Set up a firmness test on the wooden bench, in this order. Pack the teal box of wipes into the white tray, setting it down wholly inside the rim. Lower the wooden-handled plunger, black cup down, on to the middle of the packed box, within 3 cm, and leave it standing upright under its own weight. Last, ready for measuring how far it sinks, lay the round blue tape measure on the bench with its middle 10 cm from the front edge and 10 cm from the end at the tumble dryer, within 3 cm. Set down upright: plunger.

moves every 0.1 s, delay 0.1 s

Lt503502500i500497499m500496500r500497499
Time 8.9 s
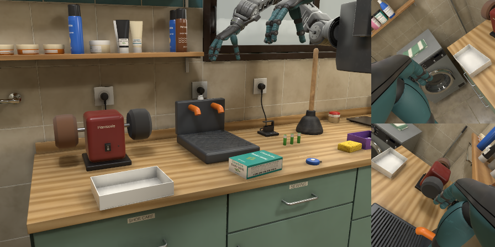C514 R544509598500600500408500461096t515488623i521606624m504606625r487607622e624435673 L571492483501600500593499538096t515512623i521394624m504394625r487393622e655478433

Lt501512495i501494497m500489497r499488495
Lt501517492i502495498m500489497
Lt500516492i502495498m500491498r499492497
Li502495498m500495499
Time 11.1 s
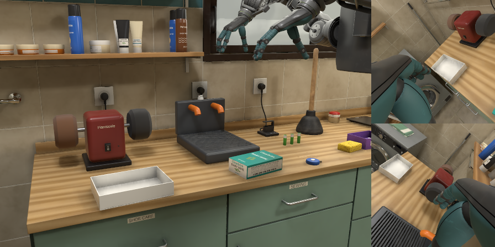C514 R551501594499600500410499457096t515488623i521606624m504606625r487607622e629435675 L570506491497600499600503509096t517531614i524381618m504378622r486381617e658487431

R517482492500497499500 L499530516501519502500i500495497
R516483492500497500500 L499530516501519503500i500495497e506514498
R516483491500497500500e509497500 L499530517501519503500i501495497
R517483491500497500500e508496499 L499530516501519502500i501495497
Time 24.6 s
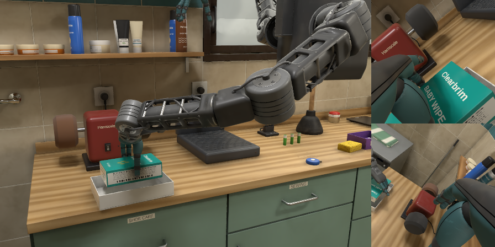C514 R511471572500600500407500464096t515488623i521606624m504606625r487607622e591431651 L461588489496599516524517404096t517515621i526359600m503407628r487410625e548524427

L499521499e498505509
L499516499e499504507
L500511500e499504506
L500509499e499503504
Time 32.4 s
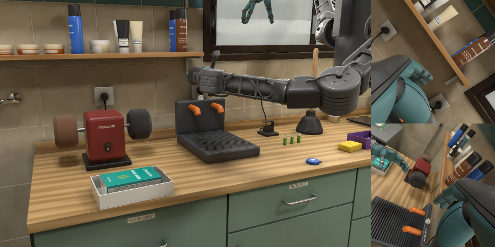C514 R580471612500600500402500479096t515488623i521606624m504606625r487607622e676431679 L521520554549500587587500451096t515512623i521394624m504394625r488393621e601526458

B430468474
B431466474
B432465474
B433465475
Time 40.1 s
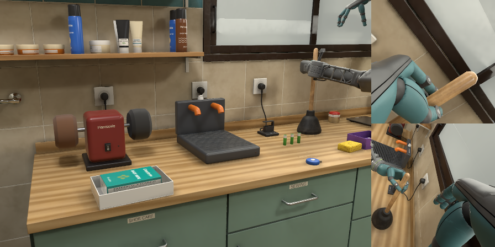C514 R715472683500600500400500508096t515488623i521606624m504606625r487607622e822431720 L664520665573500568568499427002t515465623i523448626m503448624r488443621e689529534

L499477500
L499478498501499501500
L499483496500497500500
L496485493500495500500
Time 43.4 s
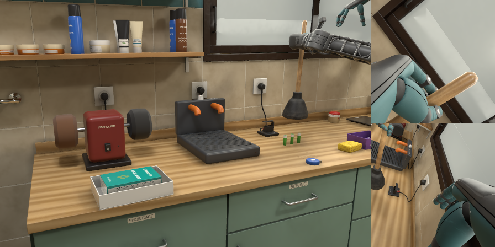C514 R713472682500600500400500508096t515488623i521606624m504606625r487607622e818431719 L631490621554500584584500446001t515465623i522449625m503449624r488444621e688511504

B525521510
B530525512
B534528514
B538530516
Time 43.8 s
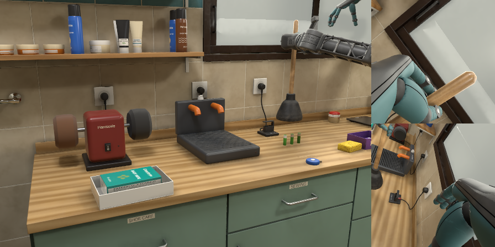C514 R700472676500600500400500505096t515488623i521606624m504606625r487607622e803431715 L620490613552500586586500448001t515464623i520448625m503449624r487444621e679511497

B542532517
B547535518
B550537519
B554538521
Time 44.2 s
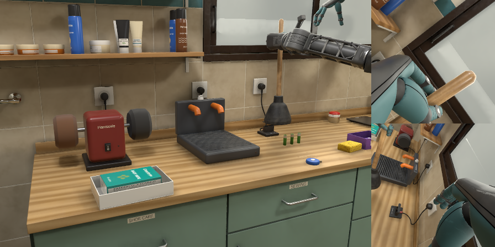C514 R674471662500600500400500500096t515488623i521606624m504606625r487607622e777431708 L597490595547500588588500453001t515464623i520448625m503449624r487445620e664511484

B557538522
B559540523
B561540523
B564539524
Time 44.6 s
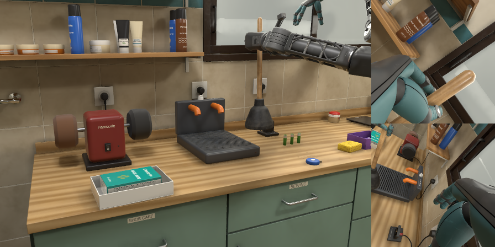C514 R643471647500600500400500493096t515488623i521606624m504606625r487607622e743431698 L570490575542500591591500458001t515464623i520448625m503449624r488445620e644511468

B566539524
B567539524
B568537524
Lt504474489m501505498 B568535524
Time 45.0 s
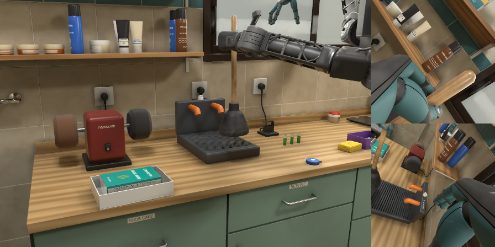C514 R613471631500600500401500487096t515488623i521606624m504606625r487607622e706431687 L545490555536500593593500464001t515464623i520448625m503449624r488445620e623511451

B567534524
B566532523
B565530522
B563528521
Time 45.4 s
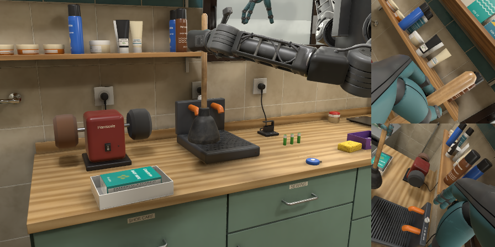C514 R576472610500600500402500480096t515488623i521606624m504606625r487607622e668431676 L514490529529500596596500471001t514464623i520448625m504449624r487444621e602511434

B560525521
B557523520
B554521519
B550519517
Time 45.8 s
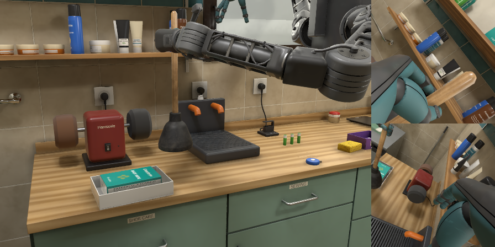C514 R547471595500600500403500474096t515488623i521606624m504606625r487607622e635431665 L490490510523500597597500477001t514464623i520448625m504449624r487444621e584511420

B546516515
B541514514
B536512512
B531510511
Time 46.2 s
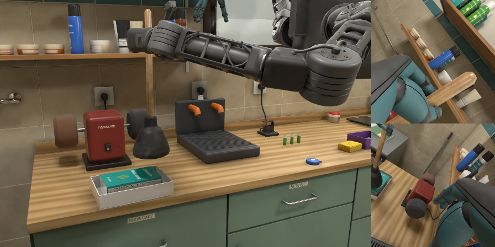C514 R525471582500600500405500469096t515488623i521606624m504606625r487607622e610431657 L472490495518500598598500482001t514464623i520448625m504449624r487444621e570511410

B526508509
B520506507
B514504504
B508502502
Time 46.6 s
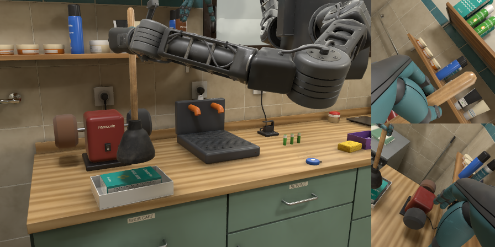C514 R513471575500600500406500467096t515488623i521606624m504606625r487607622e596431652 L463490486516500599599500484001t514464623i520448625m504449624r487444621e562511404

hold
hold
hold
hold
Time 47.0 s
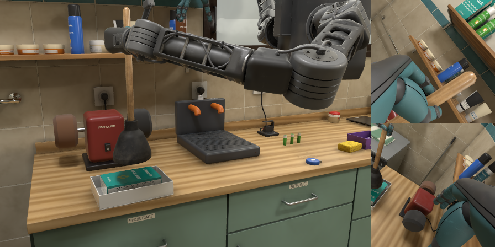C514 R511471574500600500406500466096t515488623i521606624m504606625r487607622e594431651 L461490485515500599599500485001t514464623i520448625m504449624r487444621e561511403

hold
hold
hold
L499500501
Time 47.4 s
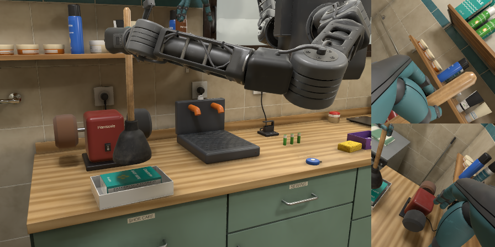C514 R511471574500600500406500466096t515488623i521606624m504606625r487607622e594431651 L461490485515500599599500485001t514464623i520448625m504449624r487444621e561511403

L498501501500499500500
L497502502
L497503502500499500500
L496505502500498501500
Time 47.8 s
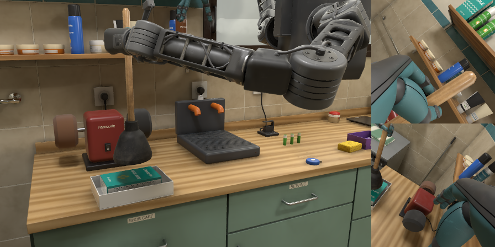C514 R511471574500600500406500466096t515488623i521606624m504606625r487607622e594431651 L461491486515500599599500485001t514464623i520448625m504449624r487444621e561512403

L496508502t506474489i499521490m501504498
L496511503501499500500
L496513503501499500500
L497517502
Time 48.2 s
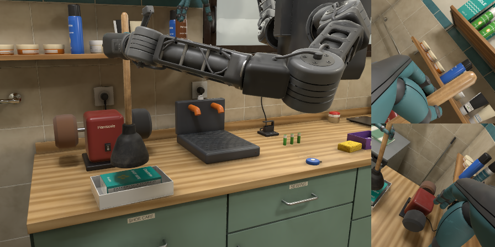C514 R511471574500600500406500466096t515488623i521606624m504606625r487607622e594431651 L459494487512500599599501488001t515464623i521448625m505449624r487444621e560514404

L498521501500499500500
L499523501
L500522501
L500516500
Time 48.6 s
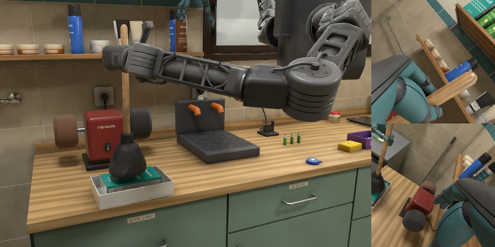C514 R511471574500600500406500466096t515488623i521606624m504606625r487607622e594431651 L458501487511499599599501489001t515464623i521448625m505449624r487444621e561519406

L500510500
L500504500
L500502500
hold
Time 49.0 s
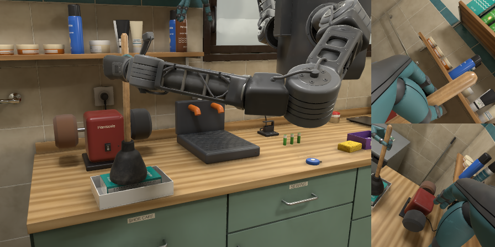C514 R511471574500600500406500466096t515488623i521606624m504606625r487607622e594431651 L458507487511499599599501489001t515464623i521448625m505449624r487444621e562521407

hold
L500499500
hold
hold
L500500500
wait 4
Lt504481493i498515493m500503498r500502500
Lt501495499i499505499m500501500r500501500
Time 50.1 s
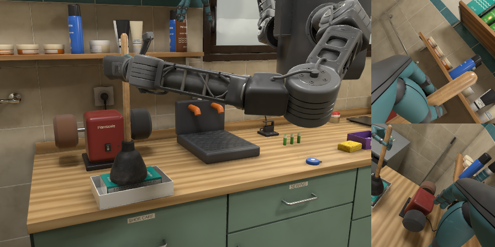C514 R511471574500600500406500466096t515488623i521606624m504606625r487607622e594431651 L458507487511499599599501489001t515464623i521448625m505449624r487444621e562521407

Lt500501500i501499500m500499500r500499500
Lt501503500i503497500m500497500r500496500
Lt501504499i501495499m500493500
Lt501518500i501480499m500478501r500485500
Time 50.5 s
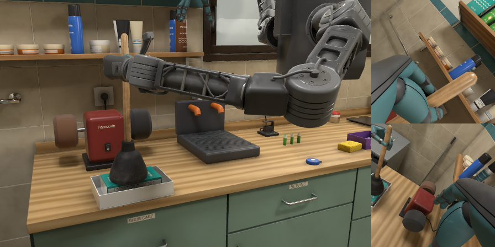C514 R511471574500600500406500466096t515488623i521606624m504606625r487607622e594431651 L458507488511499599599501489005t515467624i521446626m505447624r487443621e562521407

Lt500528501i501464498m500470501r500472500
Lt500521501i500473499m499476500
Lm499486499
Lt500502500i499499501m499495500
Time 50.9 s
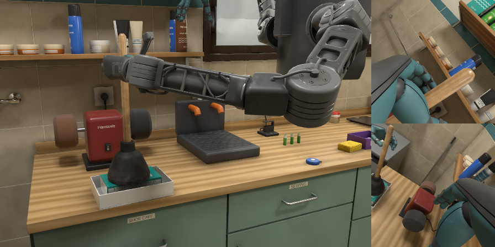C514 R511471574500600500406500466096t515488623i521606624m504606625r487607622e594431651 L458507488511499599599501489052t515488624i522418625m505422626r487421622e562521407

Lm500498500
hold
L500500499
L499501494
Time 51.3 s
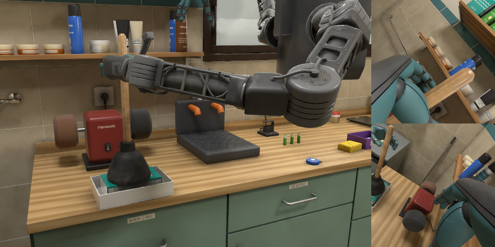C514 R511471574500600500406500466096t515488623i521606624m504606625r487607622e594431651 L458507487511499599599501489065t515493624i521413626m504414625r487413621e562521407

L499502487
L498501481
L497500476499500500500
L497499473497501501500
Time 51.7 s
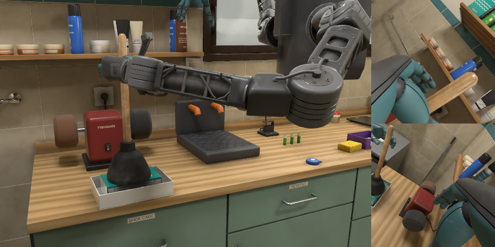C514 R511471574500600500406500466096t515488623i521606624m504606625r487607622e594431651 L457508483511499599599501489065t515493624i521413626m504414625r487413621e563521407

L497500474494502501500
L498500483488504502500
L500501491484506502500
L501502494482506503500
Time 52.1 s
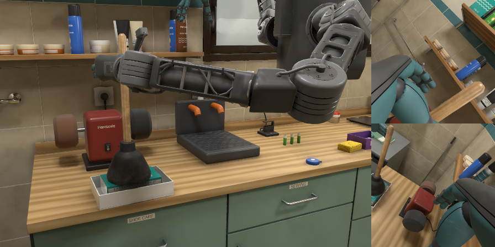C514 R511471574500600500406500466096t515488623i521606624m504606625r487607622e594431651 L456508473514508599599501486065t515493624i521413626m504414625r487413621e562518405

L503505493482506503500e494479495
L504507493482507504500
L505510493482507504500
L507513493482507505500
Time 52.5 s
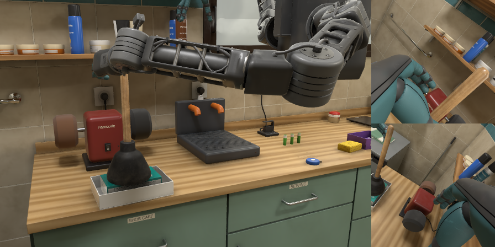C514 R511471574500600500406500466096t515488623i521606624m504606625r487607622e594431651 L458511470522534592597501476065t515493624i521413626m504414625r487413621e559510404

L509515492482507505500
L510517491482507506500
L511519491482506506500
L512522490483506506500
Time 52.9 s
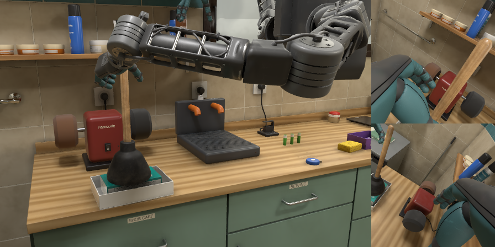C514 R511471574500600500406500466096t515488623i521606624m504606625r487607622e594431651 L461518467527558577594501467065t515493624i521413626m504414625r487413621e559506402

L514524489483507507500
L515526489483507508500
L517529488483507508500
L518532487483507508500e515496490
